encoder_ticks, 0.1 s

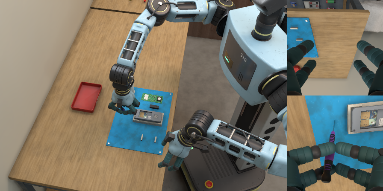R joints 102 13 -113 69 -71 75 86, 547 -54 79, 0 0 -100, -83 56 0, 0, tips 19 -6 109, 19 7 109, -19 7 110, -19 -7 110. L joints 125 67 -118 120 96 -69 -68, 475 231 173, 31 -17 -94, 48 88 0, 65, tips 19 41 131, 19 -41 131, -19 -41 131, -19 41 131. Torso joints 657. Base. Camera 707 680 1135, -19 -59 -79, -95 31 0
3208,2193,759,2834,1240,2906,3023,0,19,-6,109,19,7,109,-19,7,110,-19,-7,110,3469,2814,708,3413,3137,1268,1276,65,19,41,131,19,-41,131,-19,-41,131,-19,41,131,657,0,0,2048

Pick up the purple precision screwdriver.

3221,2186,727,2803,1274,2896,3242,0,19,-6,108,19,5,108,-19,5,109,-19,-5,109,3470,2814,709,3413,3139,1267,1276,66,19,41,131,19,-41,131,-19,-41,131,-19,41,131,657,0,0,2048
